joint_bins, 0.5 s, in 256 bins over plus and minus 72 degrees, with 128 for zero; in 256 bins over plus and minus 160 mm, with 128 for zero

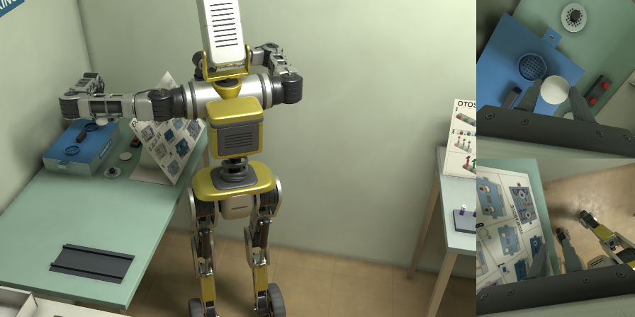R joints 86 8 -83 111 -92 97 -53, 300 40 1021, 0 0 -100, -40 -92 0, 26. L joints 87 78 -99 92 -93 66 11, 454 456 943, 21 -1 -98, -7 -100 0, 50. Torso joints 461. Base. Camera -1438 293 2105, 78 -17 -61, -23 -97 -1

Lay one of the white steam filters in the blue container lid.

128 128 128 128 128 128 128 60 125 157 131 131 133 129 110 110 128 128 128 128
